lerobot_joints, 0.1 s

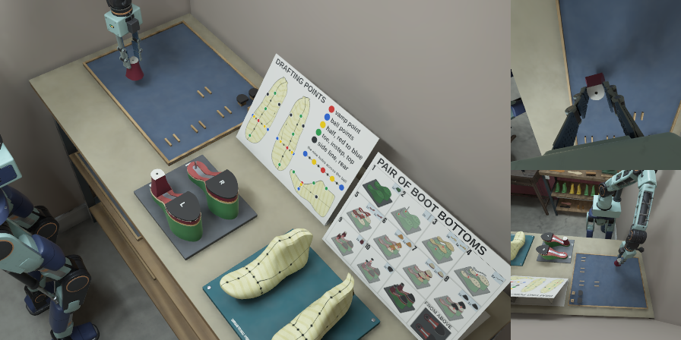R joints -37 45 -38 86 30 59 69, 576 125 133, 0 0 -100, 97 23 1, 35. Torso joints 412. Base. Camera 8 -1260 1323, 39 50 -77, 79 -61 1
{"j1.pos": -37.4, "j2.pos": 44.5, "j3.pos": -37.6, "j4.pos": 86.1, "j5.pos": 30.0, "j6.pos": 59.4, "j7.pos": 68.9, "grip.pos": 25, "t1.pos": 411.9, "forward.pos": 0.0, "left.pos": 0.0, "turn_left.pos": 0.0}

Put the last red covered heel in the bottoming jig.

{"j1.pos": -34.9, "j2.pos": 42.7, "j3.pos": -36.6, "j4.pos": 87.4, "j5.pos": 27.9, "j6.pos": 59.4, "j7.pos": 58.7, "grip.pos": 16, "t1.pos": 411.9, "forward.pos": 0.0, "left.pos": 0.0, "turn_left.pos": 0.0}
